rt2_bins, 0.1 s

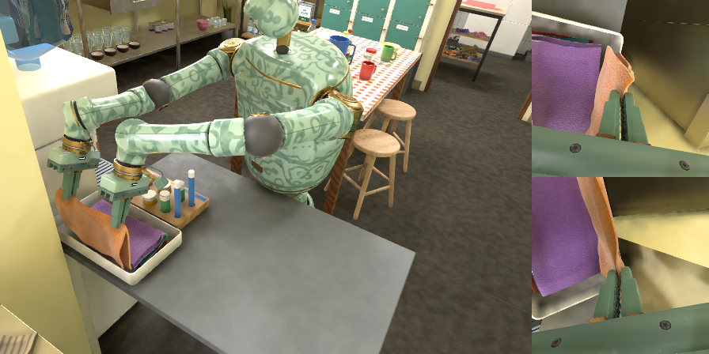R 728 -61 154, 34 13 -93, 87 32 37, 4. L 668 103 157, 35 14 -93, 87 33 37, 4. Base. Camera 878 813 816, -56 -59 -58, -77 62 11

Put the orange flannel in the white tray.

0 123 126 123 127 131 128 255 123 126 123 127 131 129 255 128 128 128
